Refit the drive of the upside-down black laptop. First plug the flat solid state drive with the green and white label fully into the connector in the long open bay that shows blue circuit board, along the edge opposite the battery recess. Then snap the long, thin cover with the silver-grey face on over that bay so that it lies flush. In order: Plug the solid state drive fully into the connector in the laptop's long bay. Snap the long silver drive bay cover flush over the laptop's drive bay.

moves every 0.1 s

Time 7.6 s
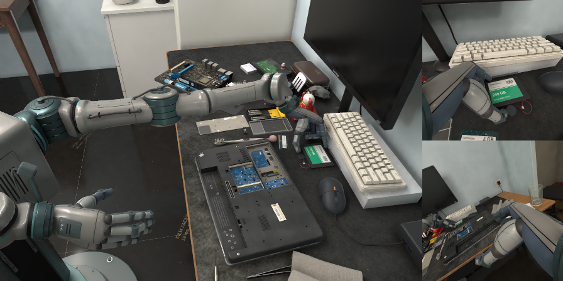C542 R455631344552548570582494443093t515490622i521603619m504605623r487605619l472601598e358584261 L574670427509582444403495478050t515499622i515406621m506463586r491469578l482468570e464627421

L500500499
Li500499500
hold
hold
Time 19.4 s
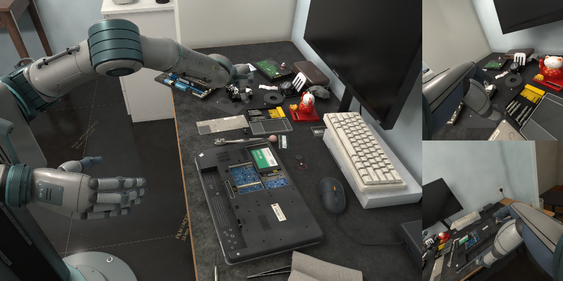C542 R455607344552548570582494443093t515490622i521603619m504605623r487605619l472601598e358560261 L527650475536592516480524405043t515495622i515410622m506464586r492469578l482467570e453569389

L480515491490481510500
L480512488491483511500
L481509486492485511500e496488517
L484505484493487510500e496489517
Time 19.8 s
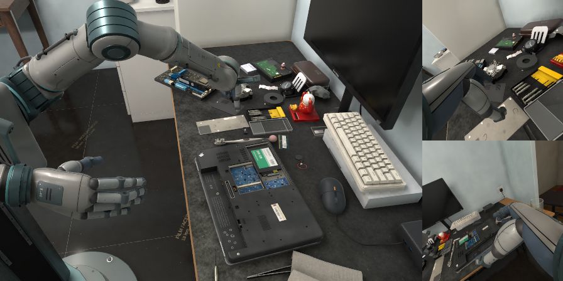C542 R455607344552548570582494443093t515490622i521603619m504605623r487605619l472601598e358560261 L517656469518598510503509400043t515495622i515410622m506464586r492469578l482467570e451563396

L485503485493489509500e496491515
L486501485494490508500e497493513
L489499487496492508500e497494511
L492498489497494507500e497495509
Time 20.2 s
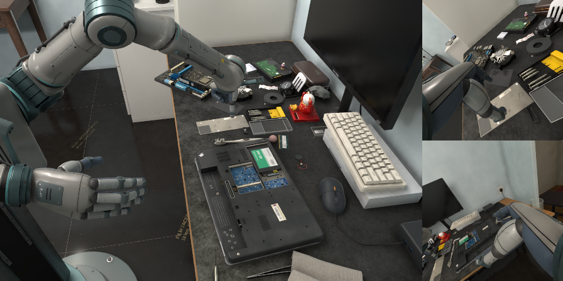C542 R455607344552548570582494443093t515490622i521603619m504605623r487605619l472601598e358560261 L511656463505600503517502402043t515495622i515410622m506464586r492469578l482467570e449560402

L493498491497496505500e498496507
L495498494498497503500e498497505
L497499497499499502500
hold
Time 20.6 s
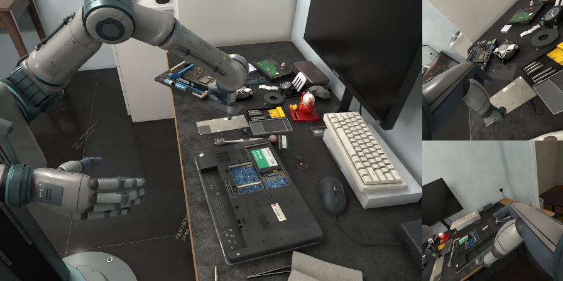C542 R455607344552548570582494443093t515490622i521603619m504605623r487605619l472601598e358560261 L508656460500600501522501402043t515495622i515410622m506464586r492469578l482467570e448558404

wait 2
Li501499500m500500501
Lt500503500i502495499m499495509
Lt500509500i504491498m498478527
Lt500513500i506489498m499448535
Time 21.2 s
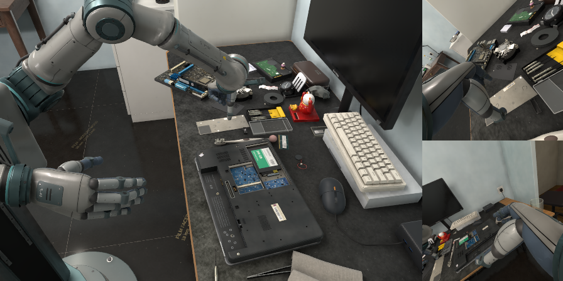C542 R455607344552548570582494443093t515490622i521603619m504605623r487605619l472601598e358560261 L508656460500600500522501402052t515499622i517405621m505457599r492469578l482467570e448558404

Lt500511500i506491498m501447526
Lm502455509
Li502498499m502476499
hold
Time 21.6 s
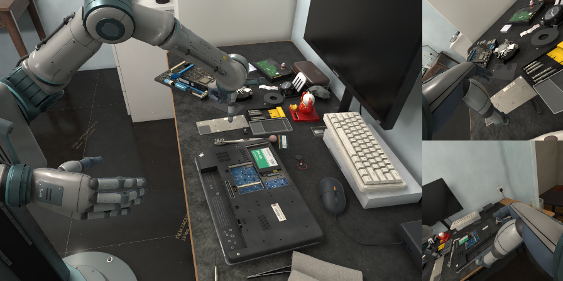C542 R455607344552548570582494443093t515490622i521603619m504605623r487605619l472601598e358560261 L508656460500600501522501402093t515509622i523397619m506399624r492469578l482467570e448558404

hold
L502509500499499500500t500489500i500509503m500506500
L503518500499498500500
L503522501m500506500
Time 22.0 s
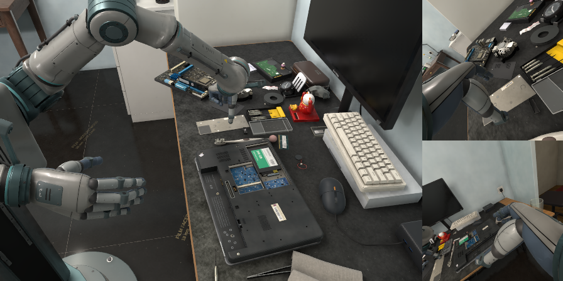C542 R455607344552548570582494443093t515490622i521603619m504605623r487605619l472601598e358560261 L509659460500600500523500403084t515501623i523403621m507400623r492469578l482467570e450561404

L503521500500499500500m500506500
L502516500500499500500t500489500i500505501m500508501r500500498l501500499
L500512500t500500499i500501500m500503500r499500500l500500501
L500510500l500500501
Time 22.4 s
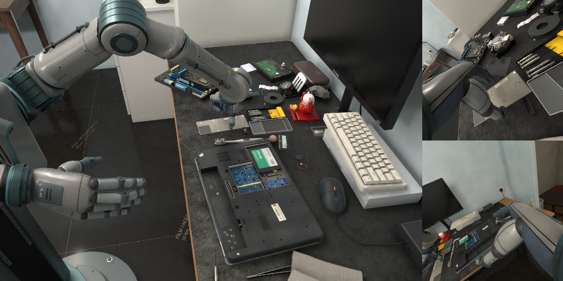C542 R455607344552548570582494443093t515490622i521603619m504605623r487605619l472601598e358560261 L510667460499600500524500403071t515494622i523408622m506407623r492469578l482468570e454566404

L500509500l500500501
hold
L500502500t500501500
hold
hold
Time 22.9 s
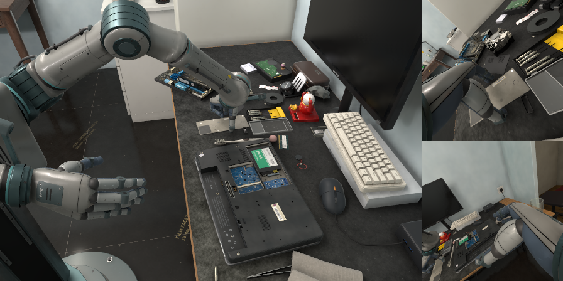C542 R455607344552548570582494443093t515490622i521603619m504605623r487605619l472601598e358560261 L510669460499600500524500403077t515499622i523407622m506406623r491469579l481468571e455567404

hold
L500502500
L500504500
L500505500
L500505500
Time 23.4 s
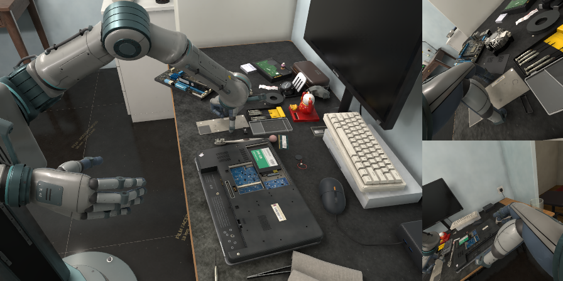C542 R455607344552548570582494443093t515490622i521603619m504605623r487605619l472601598e358560261 L510670460500600500524500403077t515499621i523407622m506406623r491469579l481468571e455568404

L499506500t500500501
hold
hold
Lm500500501
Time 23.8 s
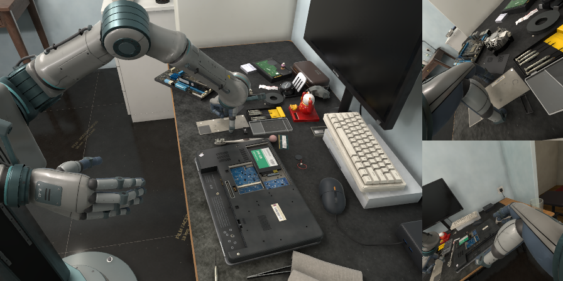C542 R455607344552548570582494443093t515490622i521603619m504605623r487605619l472601598e358560261 L510670460500600499524499403077t515499622i523407622m507406622r491469579l481468571e455568405

hold
Lt501501500
hold
L500506500
Lt500495500i500512501m499505500
